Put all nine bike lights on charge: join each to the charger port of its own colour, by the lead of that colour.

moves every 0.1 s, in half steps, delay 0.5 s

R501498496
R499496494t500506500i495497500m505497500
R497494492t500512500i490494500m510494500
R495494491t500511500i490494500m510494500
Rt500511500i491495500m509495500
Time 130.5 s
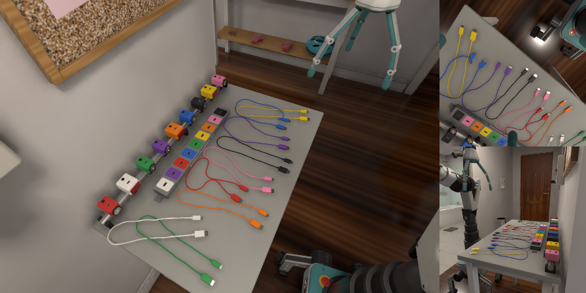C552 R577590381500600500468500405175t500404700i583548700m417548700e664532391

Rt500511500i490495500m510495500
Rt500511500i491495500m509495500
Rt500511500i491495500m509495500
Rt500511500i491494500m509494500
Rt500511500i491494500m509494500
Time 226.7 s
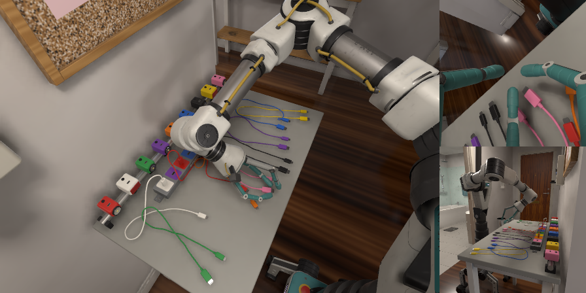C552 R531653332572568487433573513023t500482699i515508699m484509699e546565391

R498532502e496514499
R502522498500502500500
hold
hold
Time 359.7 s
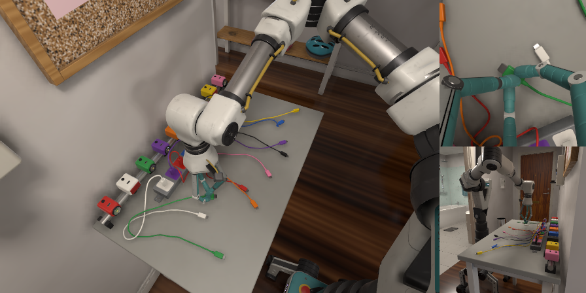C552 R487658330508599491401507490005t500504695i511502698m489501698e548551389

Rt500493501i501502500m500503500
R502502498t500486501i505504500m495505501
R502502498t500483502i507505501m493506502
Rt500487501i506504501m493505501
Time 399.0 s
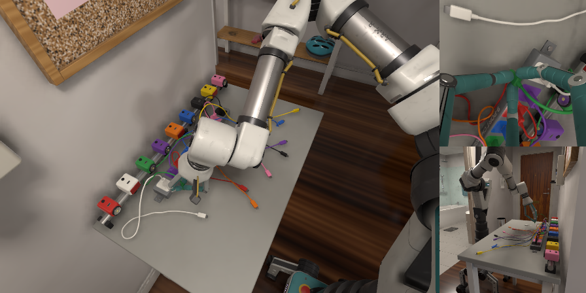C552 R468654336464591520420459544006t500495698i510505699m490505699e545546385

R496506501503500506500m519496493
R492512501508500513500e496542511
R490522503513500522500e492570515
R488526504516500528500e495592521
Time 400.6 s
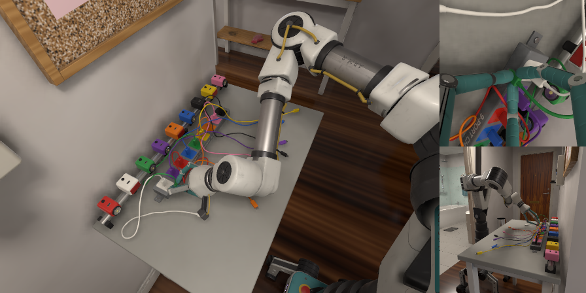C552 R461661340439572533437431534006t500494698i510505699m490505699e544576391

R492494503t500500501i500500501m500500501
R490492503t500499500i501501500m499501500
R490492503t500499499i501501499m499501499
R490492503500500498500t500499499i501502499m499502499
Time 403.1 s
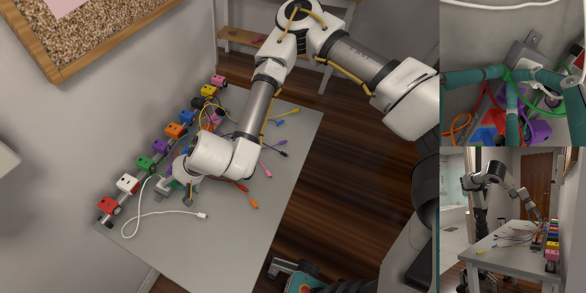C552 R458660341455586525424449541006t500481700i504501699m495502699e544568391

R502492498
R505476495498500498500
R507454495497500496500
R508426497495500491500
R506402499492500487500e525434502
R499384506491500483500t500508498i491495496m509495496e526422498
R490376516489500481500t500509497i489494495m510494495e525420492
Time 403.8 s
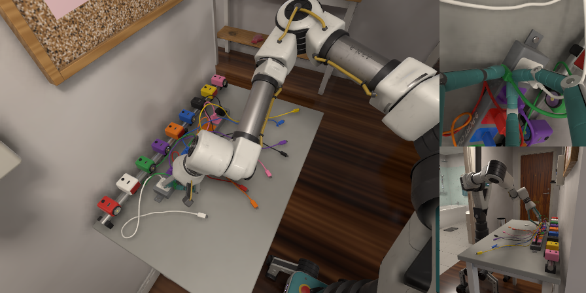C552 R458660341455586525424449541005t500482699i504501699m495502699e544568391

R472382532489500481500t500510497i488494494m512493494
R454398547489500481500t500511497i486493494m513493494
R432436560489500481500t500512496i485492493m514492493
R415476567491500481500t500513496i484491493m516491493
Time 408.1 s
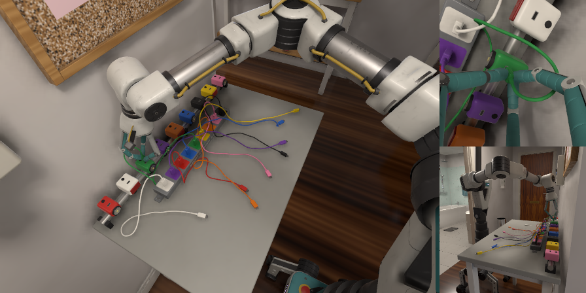C552 R435645356478597504415479549001t500488697i503502699m497503698e537561384

R504508497m549471464
R504512497
R506518497m549470463
R508522497
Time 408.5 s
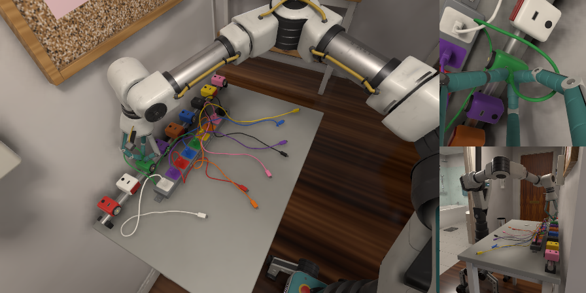C552 R435646356478597504415479549001t500488697i503503699m497503698e537561384

R507522495
R507522495t500537482
hold
hold
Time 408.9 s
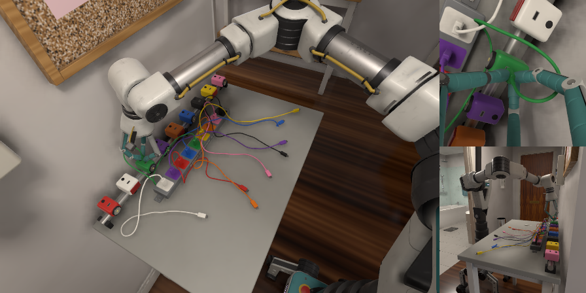C552 R435646356477597504416478549000t500490696i503504699m497504698e537561384

hold
R504508497
R504500497
R502496498
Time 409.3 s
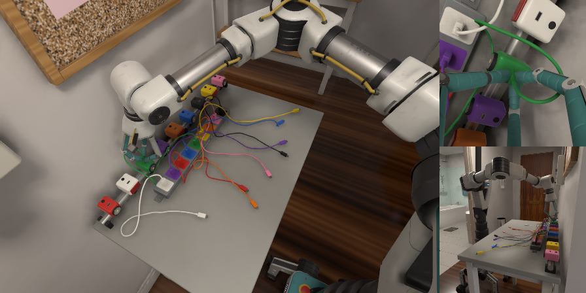C552 R436648356477597504416478549000t500490696i503504699m497504698e538562385

R501492496
hold
R503492495
hold
hold
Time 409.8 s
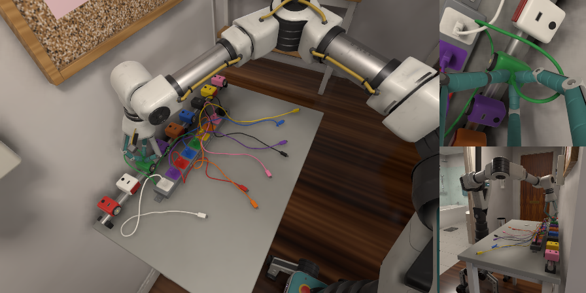C552 R436647356477597504416478549000t500490696i503504699m497504698e538562385

R500494498t500520492i473483485m527483485
R498496498t500501500i500500501m500500501
Rt500499500i501501500m499501500
R498498498t500500499
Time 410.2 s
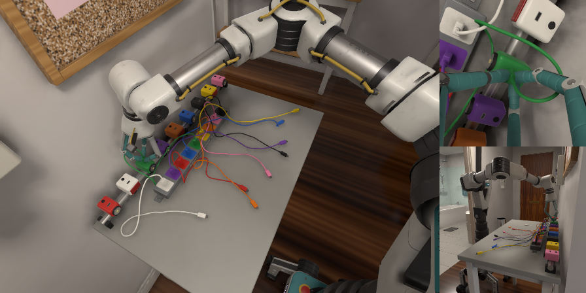C552 R436647356478597504415479549000t500490696i503504699m497504698e537562384

Rt500500499i501500499m499500499
R500496498t500499499i501501499m499501499
R502488498i501501500m499501500e495494497
R502478498i501501500e497486496
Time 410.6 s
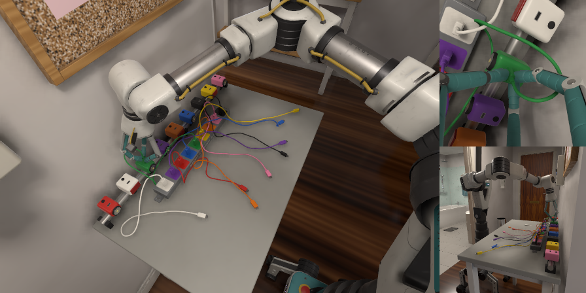C552 R435647356478597504415479549003t500488697i504504700m496504699e537562384

R503466495
R505454493
R509438493t500498501i504501500m496501500
R515424490t500497502i507503500m493502500
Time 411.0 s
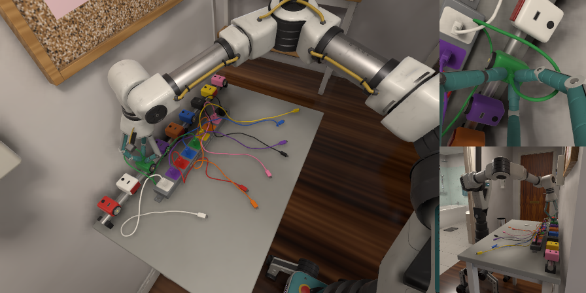C552 R435647356478597504415479549008t500485697i506505699m494506699e537562384

R524410484502500498500t500497502
R533398477t500500502e518450497
R546394471501500494500i502500500m498501500e526440496
R559398463499500492500
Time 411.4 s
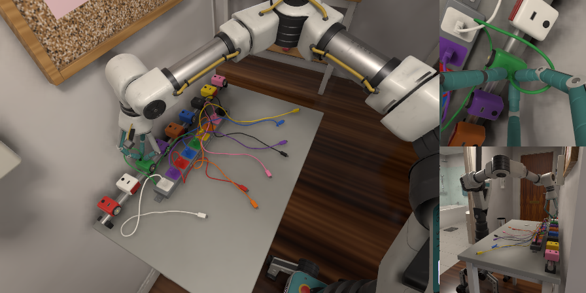C552 R435642356478597504415479549009t500485696i507506699m493506699e538559384

R574410455499500490500
R584424449501498490500
R591438446500498488500
R595450444500498488500e535464505
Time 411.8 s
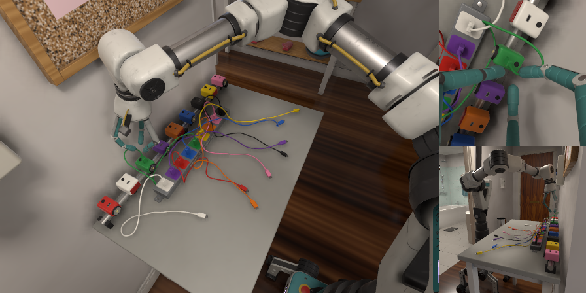C552 R439628354478598505415479549021t500482699i514509699m486508699e540552384

R589464447498500488500e531466502
R580476452500500488500e527474502
R565484460501500490500e519486503
R550490468499498492500e515492504
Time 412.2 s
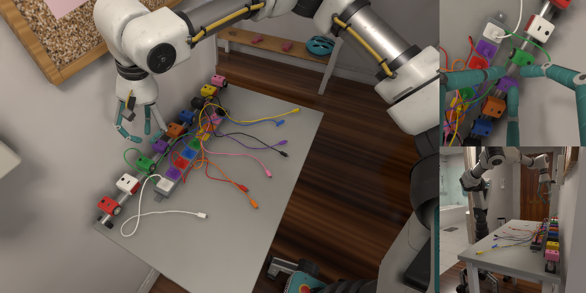C552 R453611347483598505414483548021t500483699i515508699m485509699e548541385

R529494480
R517496489499500496500
R503498495
hold
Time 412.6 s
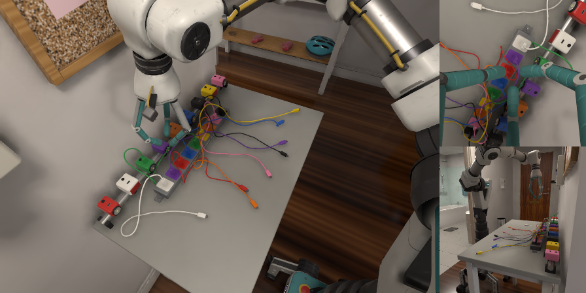C552 R466606339489599504413488548021t500483699i515508699m485509699e552536385

hold
hold
R512502482t500496500i503502500m497501500
R521510467500500502500i504502500m496502500
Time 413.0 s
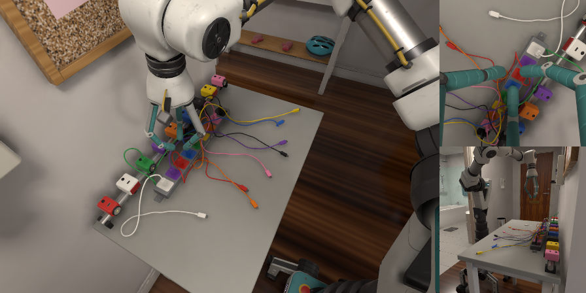C552 R473605336492600504413491548021t500483699i515508699m485509699e554535385

R533526451t500497500
R538542444503500504500
R540566442503500506500
R536586444503500506500
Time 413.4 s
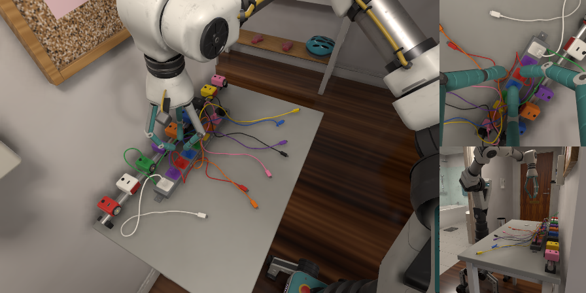C552 R473605336493600504413491548021t500483699i515508699m485509699e554535385

R532600453503500506500e483530507
R527608462503500506500e479534505
R520612471503500506500
R515612478
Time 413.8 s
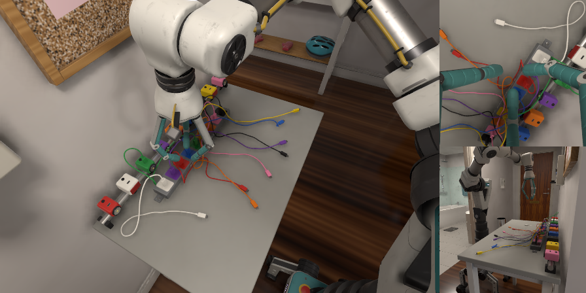C552 R478609329491600505413490548030t500479699i519510699m481511699e554535385

R510602486501498504500
R507588491501500504500
R505568493
R503552495
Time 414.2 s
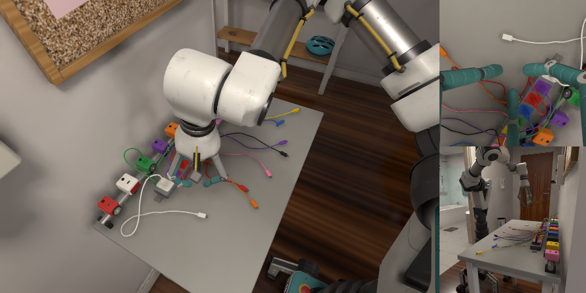C552 R483625322488599507413486548030t500479699i519510699m481511699e550539385

R501530496
R502514498
hold
hold
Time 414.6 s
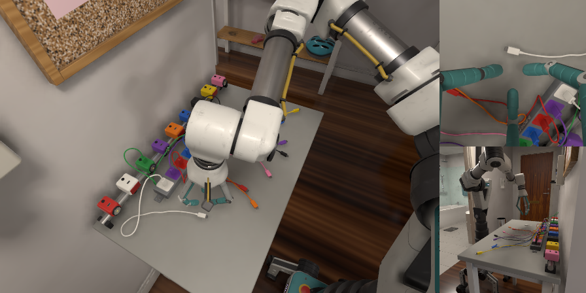C552 R485643319486599508413484547030t500479699i519510699m481511699e545548386

hold
R500496498500492500500t500502500i498499500m502499500e506492501
R498494498500484500500e508494503
R498490498500476498500t500509498i489494497m511494497
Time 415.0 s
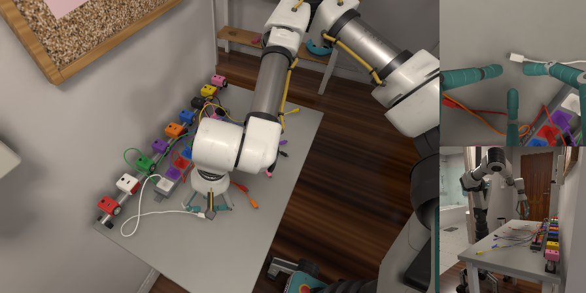C552 R485650319485599508414483548030t500479699i519510699m481511699e544552386

R498492498500472498500t500502500i498499500m502499500
R494488499500466498500t500506499i492496498m508495498
R494488499499460496500t500497501i503502502m497502502
R492488497499456496500
R490490497499454496500
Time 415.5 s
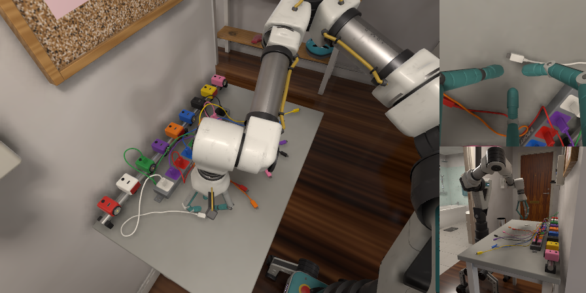C552 R485650319485599508412483544027t500481699i517510699m483510699e544551386

R490494497499452496500i502501500
R490498497499452496500m499500500e502502502
R490502497501452496500e498506500
R492506497501452496500e496508501
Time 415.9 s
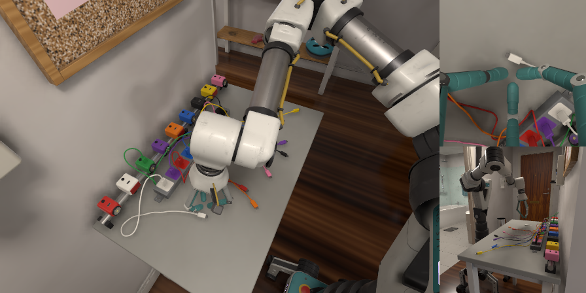C552 R484649319485599504405485527012t500486698i510506698m490506698e546551387

R492510497501450496500e494512499
R492510499501450496500
R495510497501452496500
R495510497501452496500
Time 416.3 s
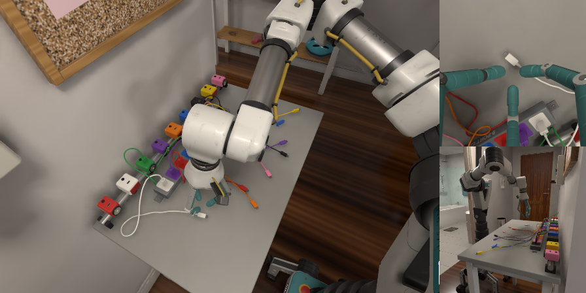C552 R482648319487599500401487499021t500483699i515509699m486509700e546552388

R495510497503452495500
R498512498503452495500
R498512498503452495500
R498510498504452497500
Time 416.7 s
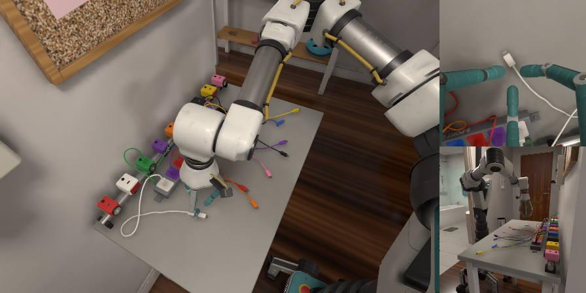C552 R481649318490599497405490471022t500483699i515509699m485509700e545553388

R497510496504452497500
R497512496504452497500e489506494
R499512496504452497500
R499512496504452497500
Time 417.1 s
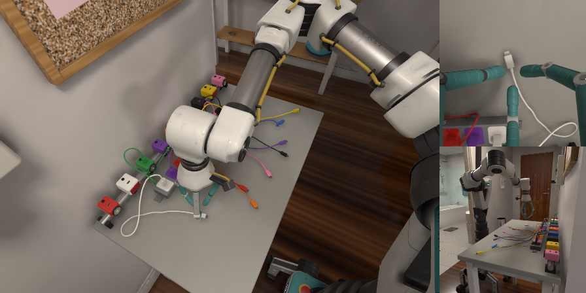C552 R480652318494600496417493445022t500483699i515509699m485509700e543555387

R499514496504452497500
R498516498504454497500
R497524496504460499500
R499532496504466499500
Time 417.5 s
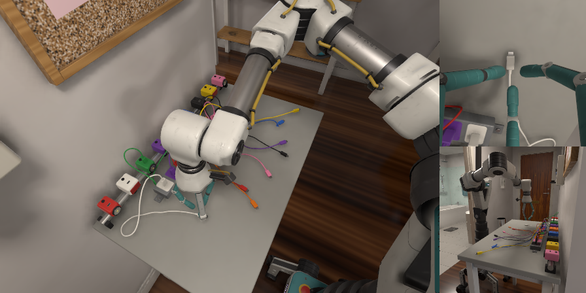C552 R480654318497600497436496423022t500483699i515509699m485509700e541557386

R499540496
R500542498502490500500e489520496
R500536498
R502528498
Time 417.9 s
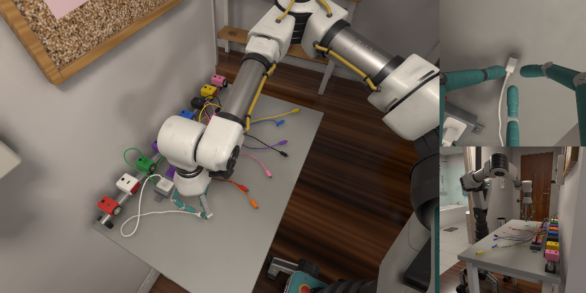C552 R480656318499600498460498408022t500483699i515509699m485509700e539558385

R501516496
hold
hold
R502500498t500502500i498499500m502499500
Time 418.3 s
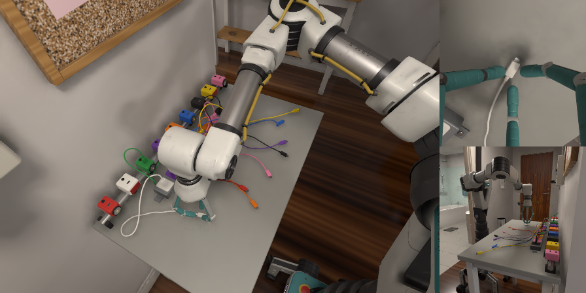C552 R479663318500600500474500403022t500483699i515509699m485509700e537562384

Rt500504500i496498500m504498500
Rt500504500
Rt500500501i496498500m504498500
Rt500501500i499499500m502499500
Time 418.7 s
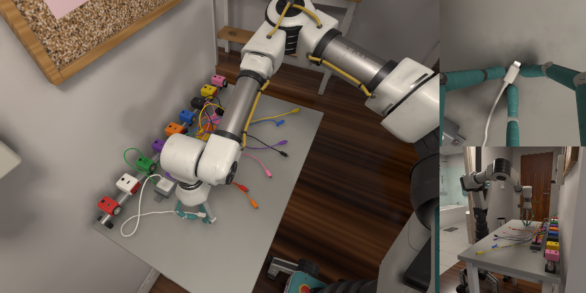C552 R479667318500600500475500403022t500483699i515508699m485508699e536563384

Rt500509497i490494496m511494496
Rt500517493i480488491m521488490
Rt500522491i476485488m525484487
Rt500522492i477485489m524484488
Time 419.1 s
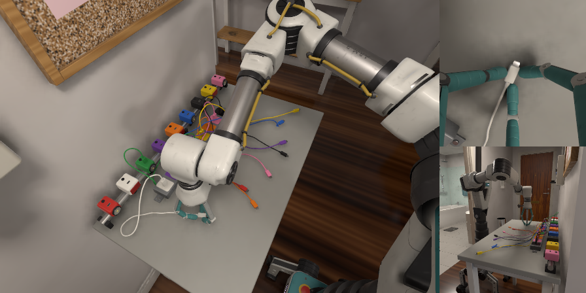C552 R480667318500600500475500403017t500485700i513508699m487507700e536563384

R500498498t500515495i486489493m515489493
Ri487489494
hold
hold
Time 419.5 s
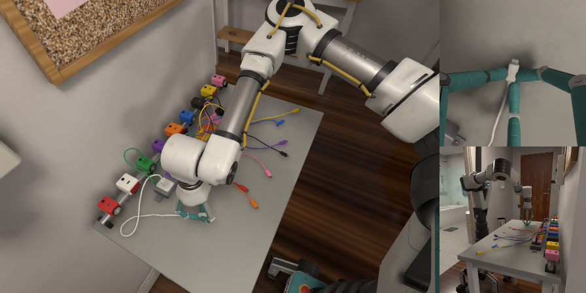C552 R480667318500600500475500403009t500487698i507507698m493507698e536563384

hold
hold
hold
hold
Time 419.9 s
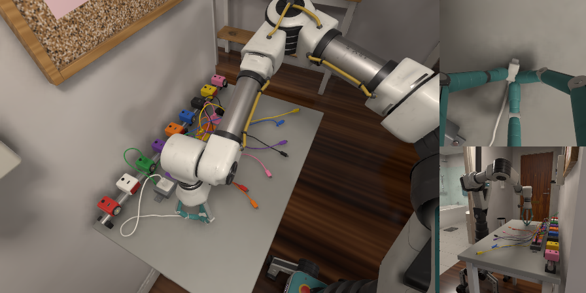C552 R480667318500600500475500403008t500487698i505507697m493507698e536564384

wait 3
R500500498
hold
hold
R502492498t500516495i486488493m516488493
R502484498
R504470497t500515495i487489494m515489493
R505460495
R507450493
R513444490500498500500
R524442486
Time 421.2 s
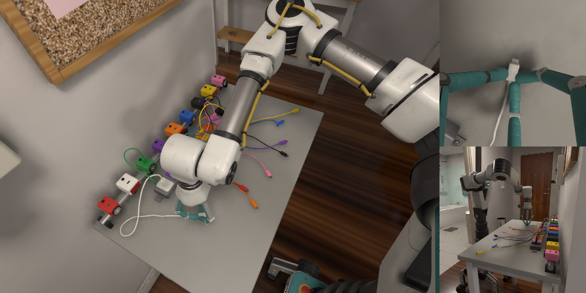C552 R479667318500600500474500403008t500487698i505507698m493507698e536564384

R536446481e519468505
R545478475e513480504
R549514473500498500500
R547544475
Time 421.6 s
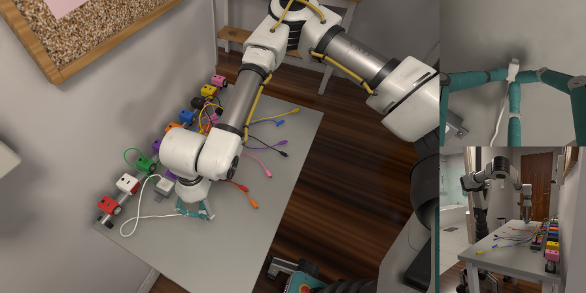C552 R480661318500600500475500403008t500487699i505507698m493507698e537561384

R538552480
R532550483
R527544488
R523536491
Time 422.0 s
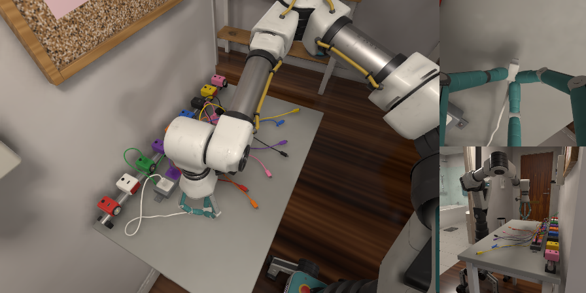C552 R486653315499600500475500403008t500487699i505507698m493507698e540555385

R519526493
R513514494t500510497i493492496m509492496
Rt500501500i503498500m498498500
Rt500494501i510502502m491502502
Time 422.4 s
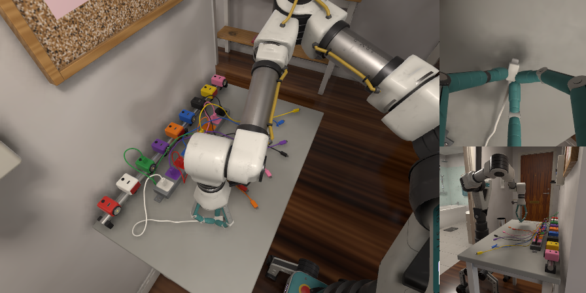C552 R492661312500600500476500403008t500487699i505507698m493507698e539559385

Rt500494501i511503502m490503502
Rt500495500i510503501m491503501
Rt500499500i503501500m497501500
hold
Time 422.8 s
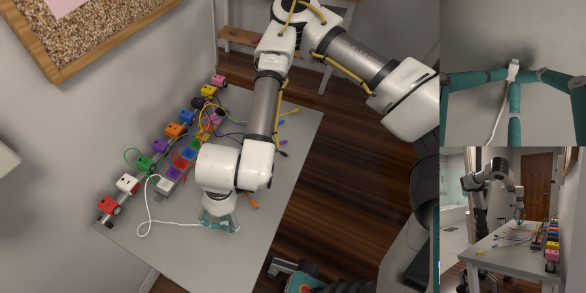C552 R495666311500600500476500403008t500487699i506507698m493507698e539563386

Rm501500500
Ri499500500
hold
hold
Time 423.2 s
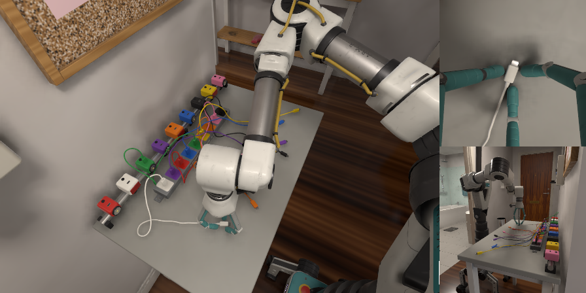C552 R496666311500600500476499403026t500480700i517510700m483510700e539563386

R500496498
R500492498
R500488498
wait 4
R502486498
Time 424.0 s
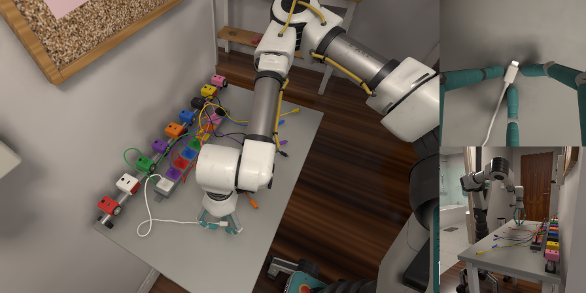C552 R495666311500600500476499403026t500481700i517510699m483510700e539563386

R502478498
R501474496504506499500
R501478494508514497500
R499482492514522496500e476476475
R497482490515530494500e469472466
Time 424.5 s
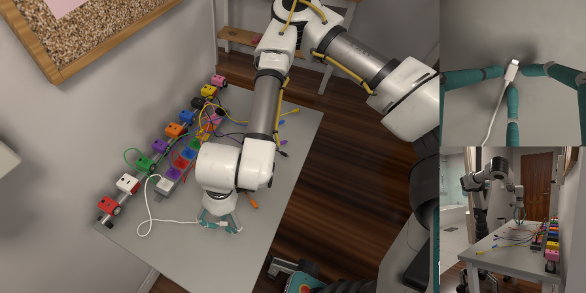C552 R495665311500600500476499403026t500481700i517510699m483510700e539562386

R498482488517536493500
R498482488519540491500
R496484488519542489500
R496484488518542487500
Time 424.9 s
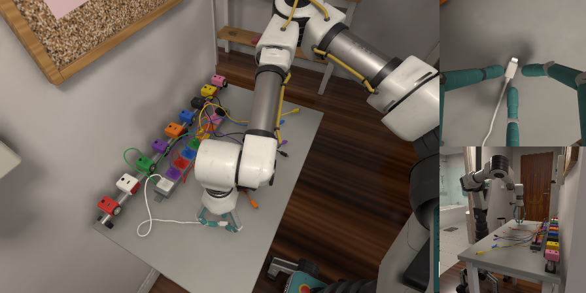C552 R496662311500600501473501404026t500481700i517510699m483510700e539560385

R495484491518542485500
R495484491518542485500
R495484491518542485500
R494484489516542484500
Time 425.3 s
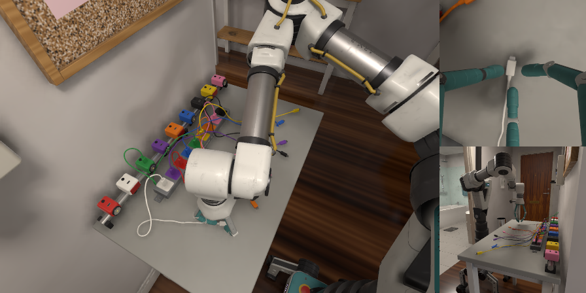C552 R496659311505599510455511411026t500481700i517510699m483510700e533555378

R495484491514542484500e474496463
R495484491514542482500
R495484491512542482500
R495486491511542480500
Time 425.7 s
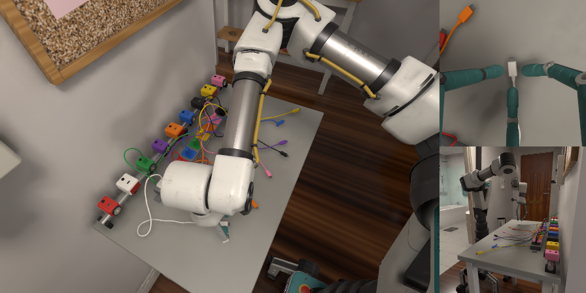C552 R495656310517597518436525427026t500481700i517510699m483510700e526553370

R495486493509542478500
R495486493509542478500
R495486493507542479500e485512482
R495488491505542479500
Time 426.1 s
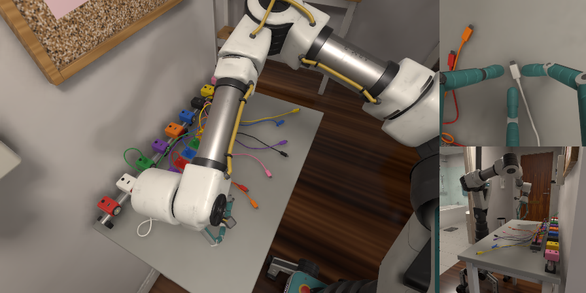C552 R495654309531593521423537448026t500481700i517510699m483510700e522551363

R495490491503542479500
R497494490503542479500
R499502494503542477500
R501510496501540478500
